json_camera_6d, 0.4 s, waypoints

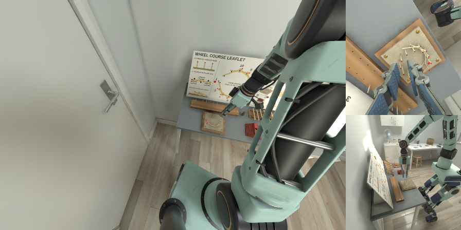R 293 -12 658, -17 51 84, -58 64 -50, 19. Camera 649, 0 -54 -84
{"arm": {"position": [0.293, -0.012, 0.658], "rotation": [0.797, 0.573, -0.188, -0.580, 0.642, -0.502], "gripper": 0.019}}

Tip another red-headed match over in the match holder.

{"arm": {"position": [0.313, -0.079, 0.714], "rotation": [0.761, 0.544, 0.352, -0.290, 0.772, -0.566], "gripper": 0.012}}
